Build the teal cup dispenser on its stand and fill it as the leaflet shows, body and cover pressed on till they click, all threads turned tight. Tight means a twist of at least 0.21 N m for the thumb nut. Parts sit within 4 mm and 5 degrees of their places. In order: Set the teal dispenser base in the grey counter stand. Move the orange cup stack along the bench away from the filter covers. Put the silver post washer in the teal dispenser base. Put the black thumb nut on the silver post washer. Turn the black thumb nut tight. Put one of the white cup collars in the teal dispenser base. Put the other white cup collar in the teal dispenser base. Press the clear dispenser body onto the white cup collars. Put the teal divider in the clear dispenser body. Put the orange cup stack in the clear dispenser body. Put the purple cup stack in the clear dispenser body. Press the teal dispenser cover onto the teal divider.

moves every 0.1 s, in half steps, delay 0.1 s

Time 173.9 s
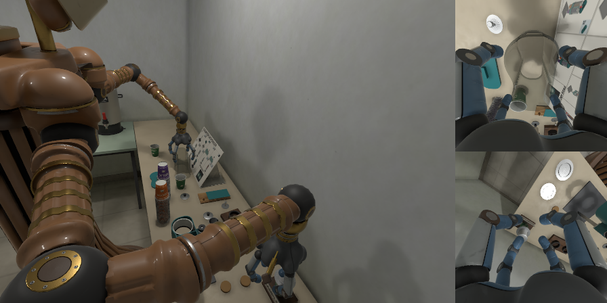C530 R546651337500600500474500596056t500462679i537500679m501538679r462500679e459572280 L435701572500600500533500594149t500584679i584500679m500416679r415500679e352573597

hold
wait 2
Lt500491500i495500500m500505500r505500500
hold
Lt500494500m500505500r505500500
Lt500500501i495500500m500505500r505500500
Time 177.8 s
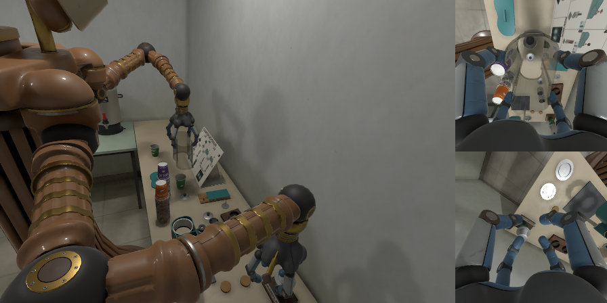C530 R546651337500600500474500596056t500462679i537500679m501538679r462500679e459572280 L448642514499600504534496594125t500572679i573499679m502428679r429501679e381541588

L523450390502500501500e609506454
L523454390e608482438
L522454387r528490495e603482431
L520456386500502500500e605516431
L522458387502502501500
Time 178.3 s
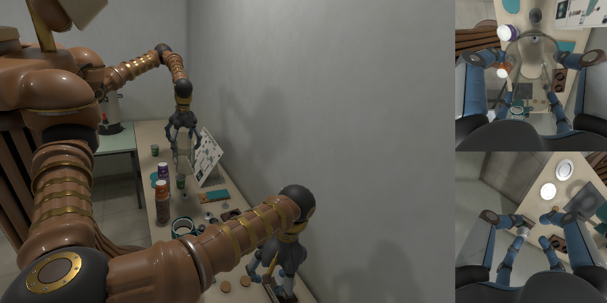C530 R546651337500600500474500596056t500462679i537500679m501538679r462500679e459572280 L455629483498600506534495594125t500572679i573499679m502428679r429501679e409539573

L522462387
L523462385e585486405
L521464384500502500500e580486398
L521466384502502501500m496533494r528489495e584518395
L522472383e577530394
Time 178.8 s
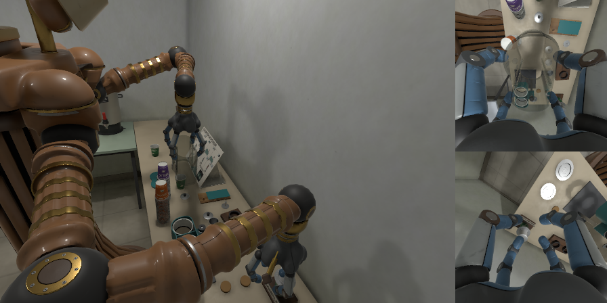C530 R546651337500600500474500596056t500462679i537500679m501538679r462500679e458572280 L462620455497600508535494593125t500572679i573499679m502428679r429501679e435538549

L522476383500500500500e564514389
L522478383e553500383
L522482383e544496380
L523488381501500498500e538502378
L523494381e532508377
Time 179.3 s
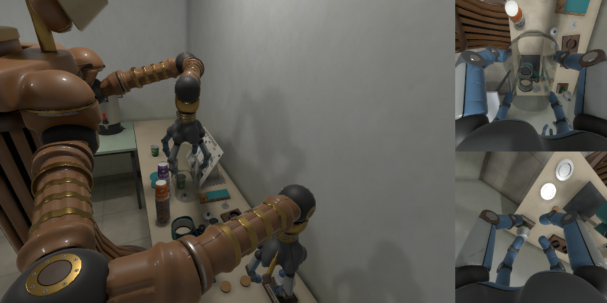C530 R546651337500600500474500596056t500462679i537500679m501538679r462500679e459572280 L470613419495599510535492593125t500572679i573499679m502428679r429500679e452540518

L522506383500502500500e525516377
L523518385t501481497i467505494m495533494r528488495e519524381
L520538395e514534389
L516556411e511542404
L510568444499500497500e509546437
